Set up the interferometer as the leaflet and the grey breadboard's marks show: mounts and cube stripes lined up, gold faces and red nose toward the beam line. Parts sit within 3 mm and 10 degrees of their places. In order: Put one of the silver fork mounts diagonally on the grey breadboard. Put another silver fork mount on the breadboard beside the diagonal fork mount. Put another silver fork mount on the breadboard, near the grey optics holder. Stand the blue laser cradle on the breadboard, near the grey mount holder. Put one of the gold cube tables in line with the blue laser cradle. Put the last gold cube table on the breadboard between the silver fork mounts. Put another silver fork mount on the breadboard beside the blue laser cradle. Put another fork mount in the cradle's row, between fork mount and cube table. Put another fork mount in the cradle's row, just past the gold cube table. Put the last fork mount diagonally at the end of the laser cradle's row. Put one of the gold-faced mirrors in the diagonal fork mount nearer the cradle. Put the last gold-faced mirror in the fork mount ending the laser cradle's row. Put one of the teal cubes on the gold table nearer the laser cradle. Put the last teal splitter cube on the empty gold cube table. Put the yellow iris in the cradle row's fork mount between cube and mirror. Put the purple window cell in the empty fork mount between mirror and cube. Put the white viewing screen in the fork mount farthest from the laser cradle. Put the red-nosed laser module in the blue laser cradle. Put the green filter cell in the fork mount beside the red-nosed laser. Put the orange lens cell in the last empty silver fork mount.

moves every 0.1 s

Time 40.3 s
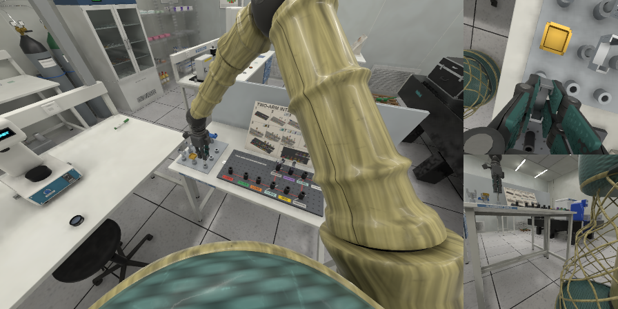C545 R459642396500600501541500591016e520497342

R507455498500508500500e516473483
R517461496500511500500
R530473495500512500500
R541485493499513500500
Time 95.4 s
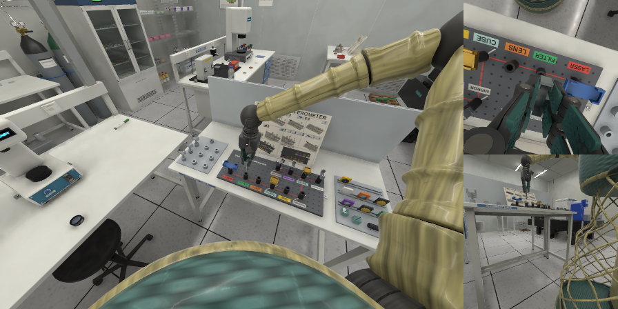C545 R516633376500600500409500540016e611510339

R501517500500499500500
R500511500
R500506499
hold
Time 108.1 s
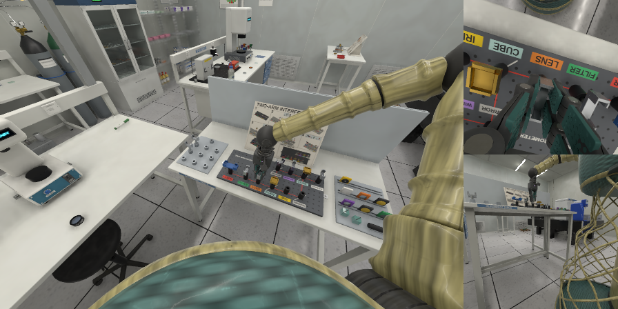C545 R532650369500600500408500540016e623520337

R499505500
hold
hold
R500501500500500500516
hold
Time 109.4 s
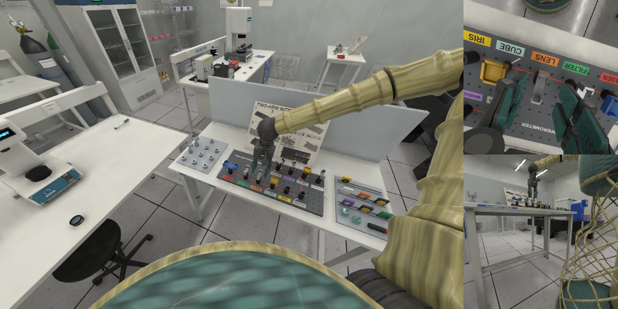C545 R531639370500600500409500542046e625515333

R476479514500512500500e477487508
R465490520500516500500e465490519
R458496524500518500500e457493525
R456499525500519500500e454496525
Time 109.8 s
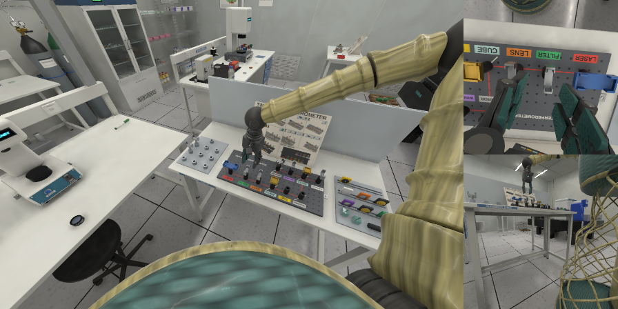C545 R517634377500600500421500561046e611511340

R457499525500519500500
R456499525500519500500
R456499526501519501500
R456500526501519501500e456502517
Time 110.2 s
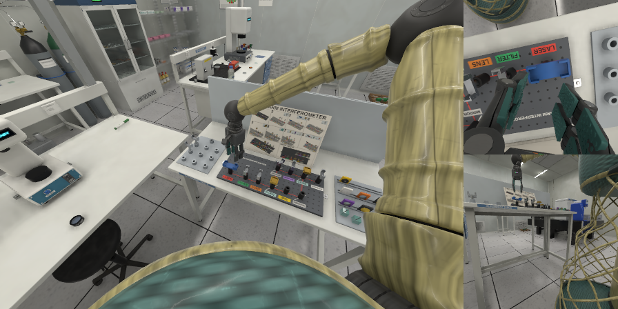C545 R501633387501600499438501579046e590509349

R457499525500519500500e458504515
R457499525500520500500e456504514
R456499525501519500500e456504512
R456498525501519501500e456505510
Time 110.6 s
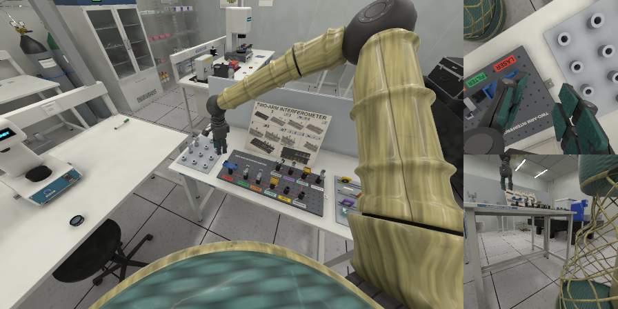C545 R479633399501600499467501594046e571511355

R457499525501519501500e456507509
R457499525501519500500e455509508
R457499525501519500500e455510507
R456500525501519500500e455513506
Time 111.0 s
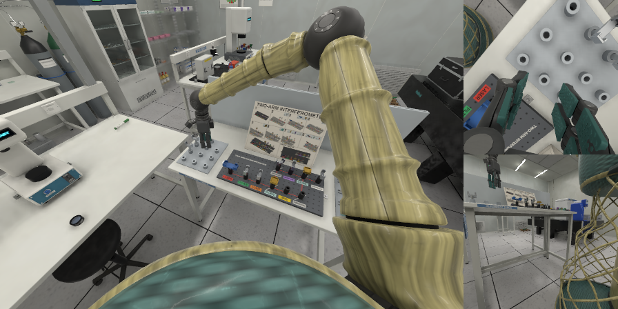C545 R463633409500600499492501600046e551515359

R457499526501519500500
R457499525501520500500
R459500524501519501500
R461503522501517501500
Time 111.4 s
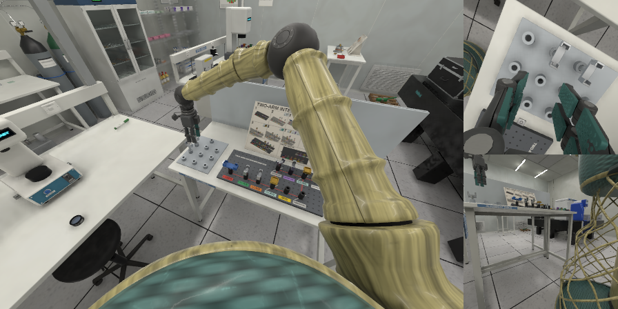C545 R442632421500600499525501597046e531522360

R469510519501514500500
R479520513501510500500e476524504
R489523508501506500500
R497520504
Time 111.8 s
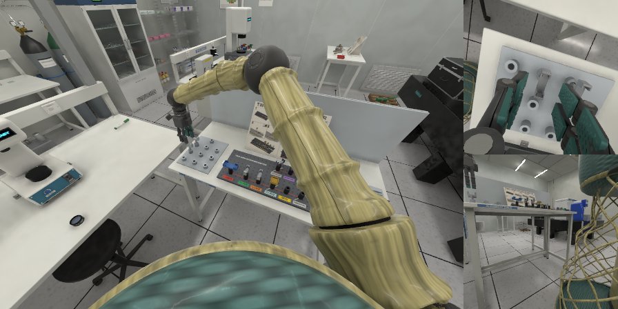C545 R432640427500600499540501592046e520532361

R500512501
hold
R501500499
hold
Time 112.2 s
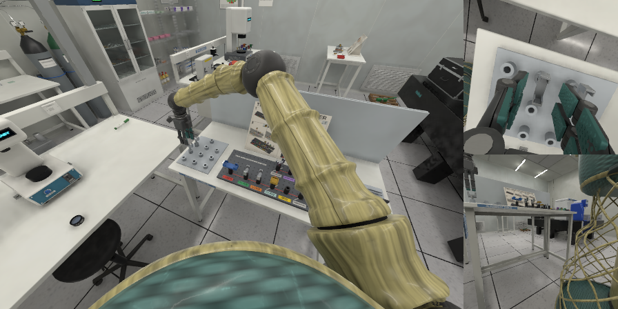C545 R431643427500600499540500592046e519534362

hold
R500500500
hold
R500502500
R501505500
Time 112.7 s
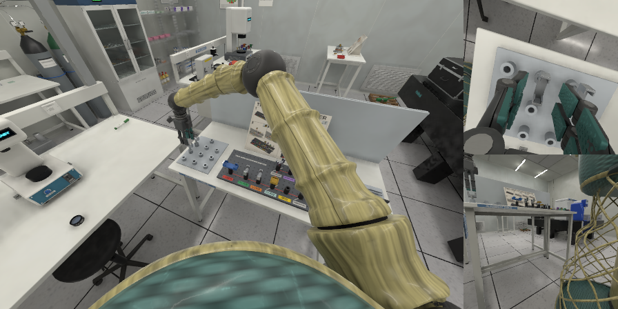C545 R432643427500600499540500592046e519534362

R501510500
R500514500
R500516500
R500516500
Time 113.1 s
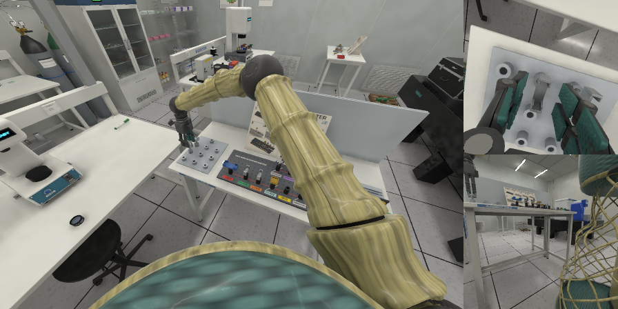C545 R432649427500600499540500592046e518537362

R500511500
R500507500
hold
hold
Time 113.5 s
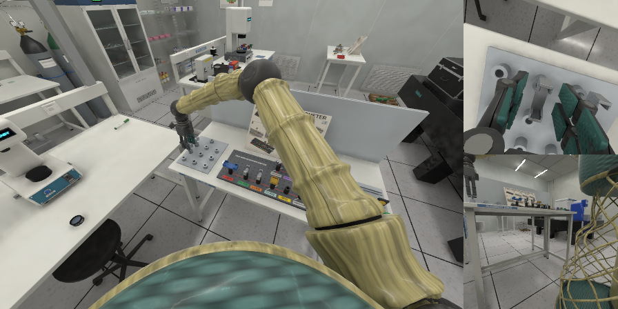C545 R432652427500600499540500592046e517539363

R500500500501499500460
R500500500501499500460
R500499499500500500460
hold
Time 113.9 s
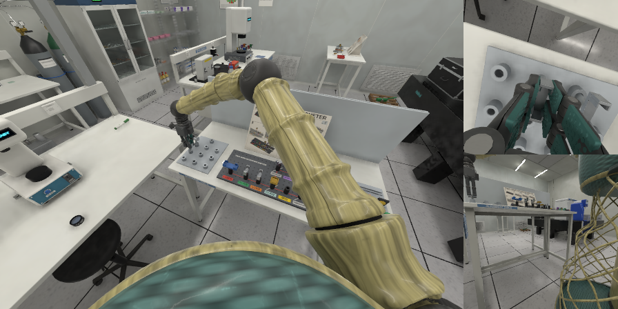C545 R432652427500600500539500592016e517539363

R500499500
R500494500
R500487500e506496500
R500475500e507488498
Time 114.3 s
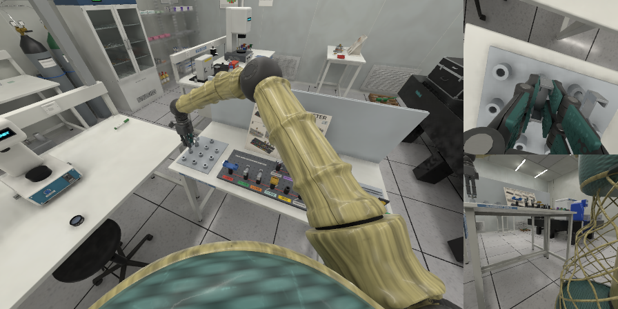C545 R432650427500600500539500592016e518537363

R501464499500498500500
R504457497500494500500
R509458493499491500500
R520467489499489500500
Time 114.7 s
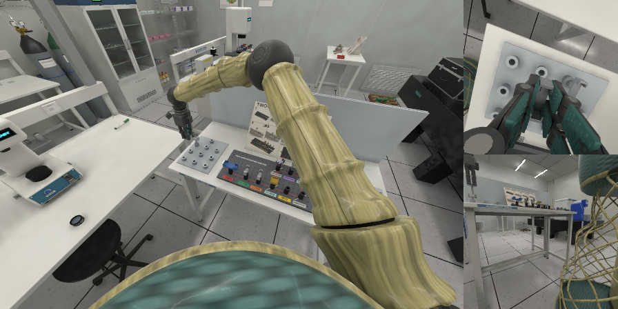C545 R434633426500600500532500595016e523527360

R531479484500487500500e537475497
R541490478500486500500e546477497
R546496475499486500500e548479496
R548498473499485500500e549481495
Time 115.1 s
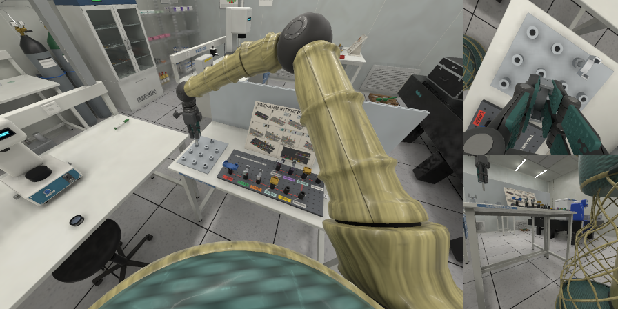C545 R450627417500600501513499599016e541516358

R547499474499484499500e549484494
R548499474499484499500e548486492
R548499474499485500500e548488491
R548499473499485500500e548490489
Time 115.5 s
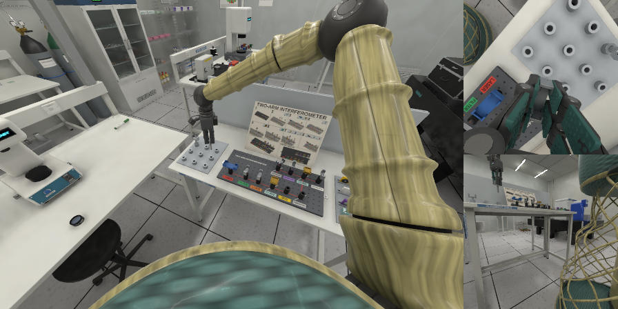C545 R468627407500600501492499600016e562509355

R548500473499485499500e548492488
R547500474499485499500e548494487
R547499474499485499500e548495485
R548499473499485500500e549497482
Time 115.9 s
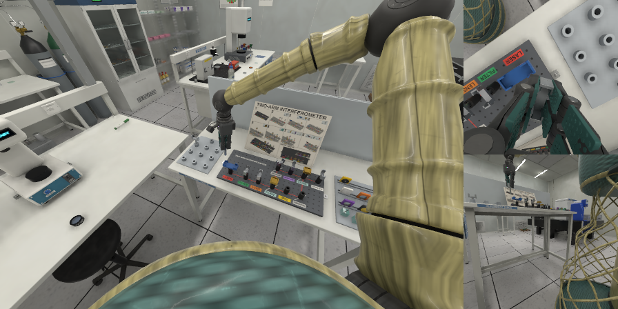C545 R491626395500600501467499594016e584505349

R548500473499485500500e549499481
R548499474499484499500e549500480
R548499474499484499500e549502478
R547499474500485499500e549504475
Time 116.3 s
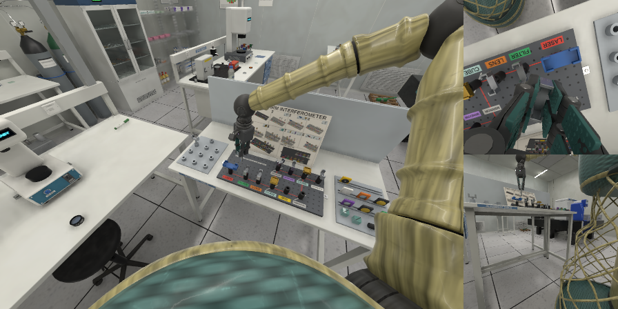C545 R512626383499600500446500584016e605505339

R547499474500485499500
R548500474499485499500
R548500474499485500500
R548500473499485500500e551515465
